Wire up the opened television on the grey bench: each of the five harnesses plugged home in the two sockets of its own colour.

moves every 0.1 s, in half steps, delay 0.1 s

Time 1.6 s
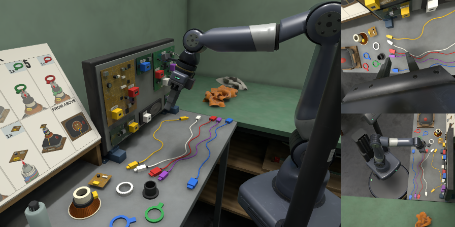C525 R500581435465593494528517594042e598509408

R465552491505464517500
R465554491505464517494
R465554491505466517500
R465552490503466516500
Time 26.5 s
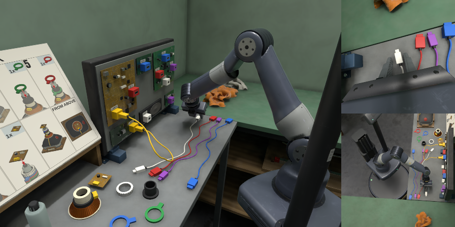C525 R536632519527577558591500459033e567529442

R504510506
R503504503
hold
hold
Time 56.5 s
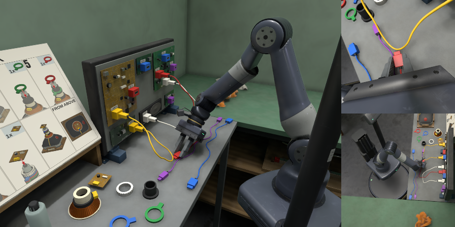C525 R508633438453577457432500574025e575520431

hold
R518478504499512502500
R533456508500524500500
R533442510500530500500
R519438513500534500500
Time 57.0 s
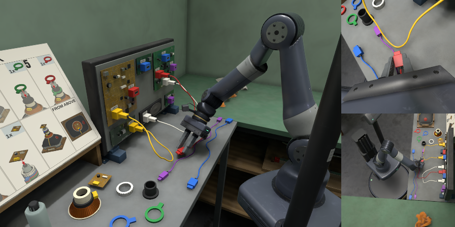C525 R512627439448577462442500581025e581516428

R499440515500538500500
R482446515501538498500
R467450516499538497500
R458452517498538499500
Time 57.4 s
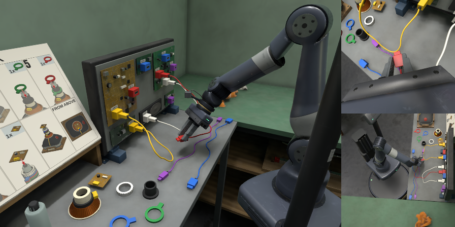C525 R512616442441577477463500593025e593511417

R455450520500538500500
R455446520500538500500
R452440521500538500500
R447434523499540502500
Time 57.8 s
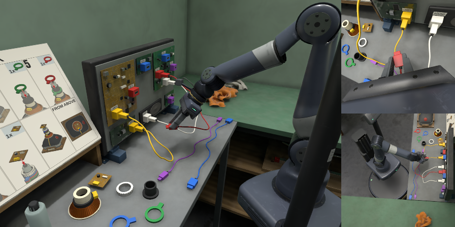C525 R502605446438578494491501600025e596510412

R444430524499540504500
R442426524501540504500
R442430524501538503500
R441434523499538502500
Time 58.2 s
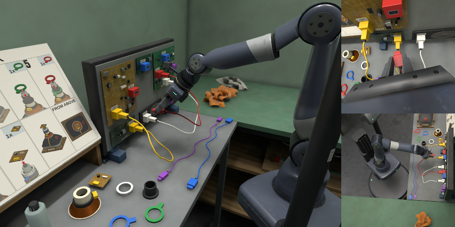C525 R489590451438577513521500598025e596510410

R446446519499532502500
R457458512499524502500
R478476507499514502500
R494492504
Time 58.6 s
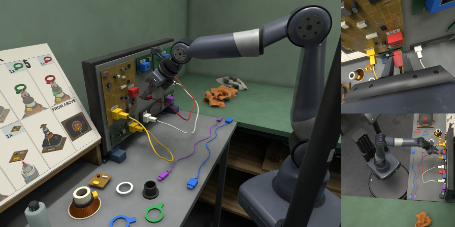C525 R476578455442577528544501590025e589511411

R502498501
hold
R504498501
R497494508
R493490514
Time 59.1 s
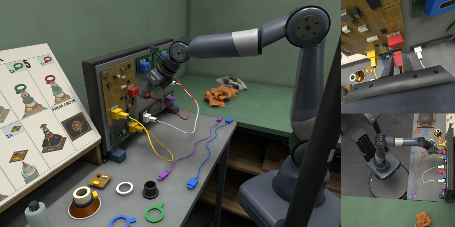C525 R476577456442576528545501589025e588511411

R489492513
R488496510
R483500511
R478500513501500503500
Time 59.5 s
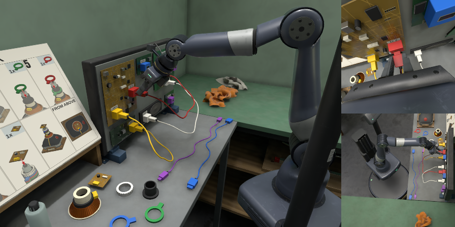C525 R473576458442577528545501589025e585512413

R476500515
R471502515504500508500
R471502515
hold
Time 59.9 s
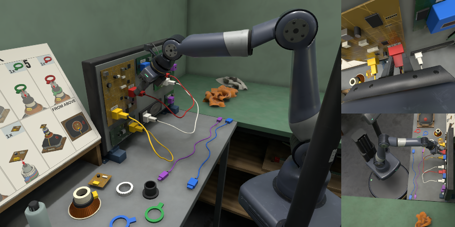C525 R470576460442576529545500589025e582514414

hold
R492500505501500503500
R503498499500500500500
R505498498
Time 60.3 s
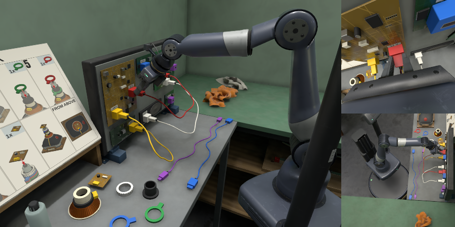C525 R470576460443577529545500589025e582514414

hold
R504498499
hold
R504498499500498500512
hold
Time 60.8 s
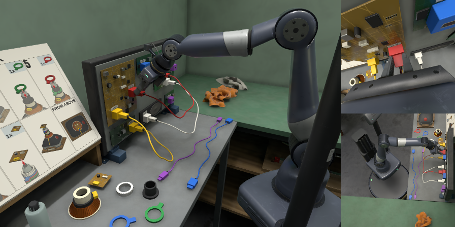C525 R470576460443577529545500589025e582513414

hold
hold
R504494499
R518472492
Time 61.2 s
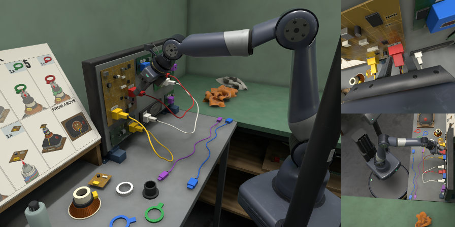C525 R471576459442577528545500590037e583513414

R531454484
R535470474500490500500
R532496465500480500500
R534514459500470500500
